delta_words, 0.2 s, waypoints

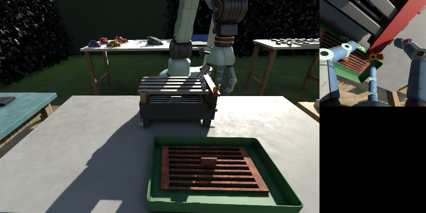R 206 248 566, 0 100 0, 100 0 6, 79, tips 0 -44 146, 48 28 149, -38 22 146. Base. Camera 451, -1 50 87, 100 2 0

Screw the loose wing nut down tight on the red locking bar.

R right 1 up 10 tipaway 0 close 6t500501500i491495498m500500500 B500500500
